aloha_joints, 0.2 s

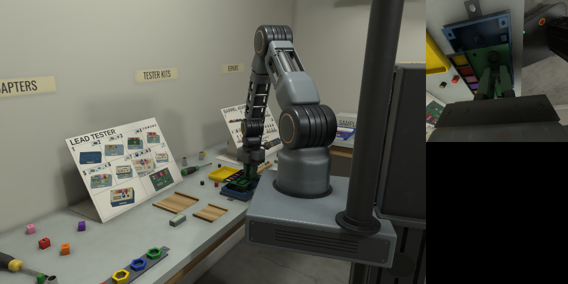R joints 58 40 120 1 20 -130, 258 -320 75, 1 0 -100, -95 32 0, 15. Torso joints 584. Base. Camera 60 832 540, 28 -92 -28, -96 -29 -1
[1.020, 0.691, 2.100, 0.017, 0.349, -2.276, 0.16, 0.584, 0.000, 0.000, 0.000]

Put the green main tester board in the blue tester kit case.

[1.047, 0.730, 2.072, 0.008, 0.337, -2.297, 0.00, 0.584, 0.000, 0.000, 0.000]
